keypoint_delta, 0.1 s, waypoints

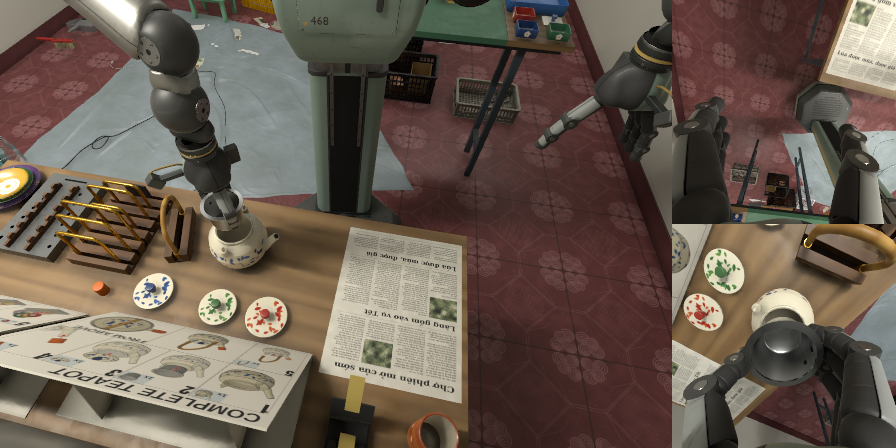R -219 543 423, 0 100 1, -53 -1 85, 65, tips 0 -44 144, 23 33 146, 0 39 146, -23 30 147. L 435 415 462, 0 100 0, -100 0 5, 126, tips 0 76 145, 23 -74 147, 0 -74 147, -23 -74 147. Base. Camera 1506, 0 82 57, 100 0 0

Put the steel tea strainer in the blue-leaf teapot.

R500506500492500511507500488t500510499i500494499m500493499r500493498 L500500500500501499500501499 B500500500
